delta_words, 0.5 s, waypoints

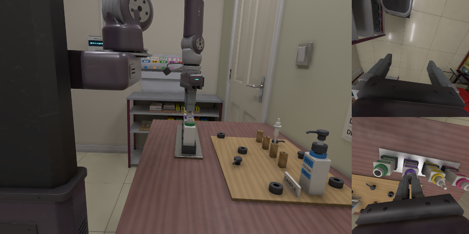R 57 166 786, 1 100 0, -32 0 95, 12. L -568 38 991, 0 100 0, -100 0 -1, 94. Base. Camera 310, 1 25 97, 100 -4 0

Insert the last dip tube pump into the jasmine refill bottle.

R right 2 up 11 open 14 L right 0 B500500500
